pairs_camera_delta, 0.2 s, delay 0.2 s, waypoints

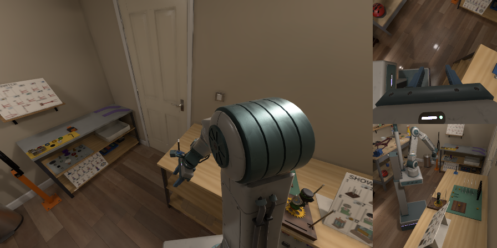R -52 267 608, -49 75 44, -10 -55 83, 54. Base. Camera 810, 0 -83 -55

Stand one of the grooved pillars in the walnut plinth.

position x=+0 y=+0 z=-1 rotation rx=-0.1 ry=+0.0 rz=+0.0 | base forward=+55 left=-6 turn_left=-14.0
